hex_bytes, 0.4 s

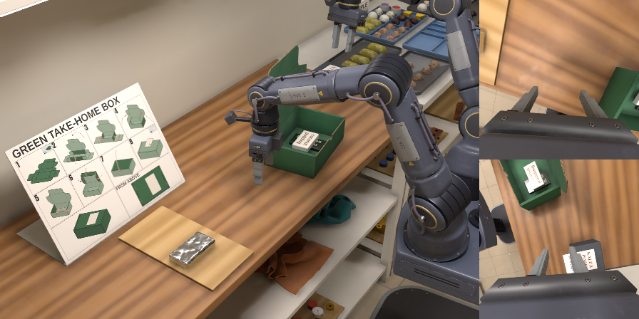R 314 847 1877, -10 98 -18, -70 6 72, 41. L 57 960 1368, 0 100 1, 33 -1 94, 83. Base. Camera 1065, 0 56 83, 100 1 0

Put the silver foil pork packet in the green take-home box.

800800800800800800A1A9D33A28B580F7EC26D4CC800800800
